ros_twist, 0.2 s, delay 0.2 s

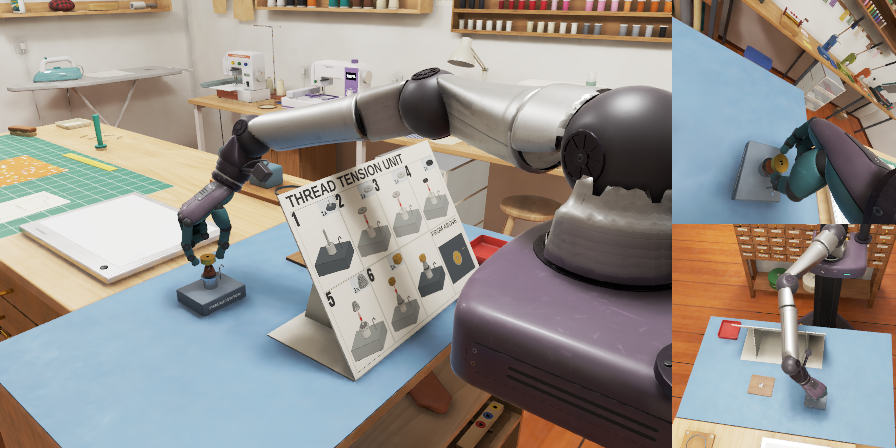R 725 3 96, 0 0 -100, 33 94 0, 20, tips 14 22 123, 15 68 125, 7 45 63, -10 42 57, -22 41 52. Base. Camera -49 540 546, 60 -70 -39, -76 -65 -1

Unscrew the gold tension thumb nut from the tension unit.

twist: {linear: {x: -0.004, y: 0.005, z: -0.007}, angular: {x: -0.02, y: 0.02, z: -1.47}}
gripper: {position: 0.022}
thumb: {thumb_x: 0.000, thumb_y: 0.000, thumb_z: 0.000}
index: {index_x: 0.000, index_y: 0.000, index_z: 0.000}
middle: {middle_x: -0.005, middle_y: 0.000, middle_z: 0.024}
ring: {ring_x: 0.001, ring_y: -0.001, ring_z: 0.005}
little: {little_x: -0.001, little_y: 0.007, little_z: 0.013}
cmd_vel: {linear: {x: 0.000, y: 0.000}, angular: {z: 0.00}}
